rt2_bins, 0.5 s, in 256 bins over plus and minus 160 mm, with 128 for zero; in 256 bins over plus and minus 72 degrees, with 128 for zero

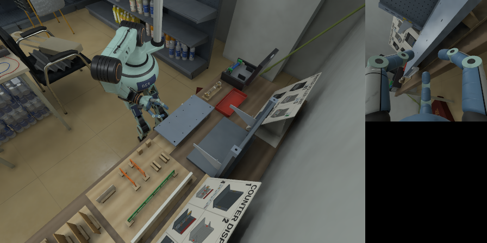R 325 -60 55, 88 47 -10, -9 -4 -100, 50, tips 0 -32 146, 29 16 146, -29 17 147. Base. Camera 872 -450 898, -40 41 -82, 65 75 5

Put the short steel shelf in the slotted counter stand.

0 131 129 124 128 128 128 166 128 128 128 128 128 128 128 128 128 128 128 128
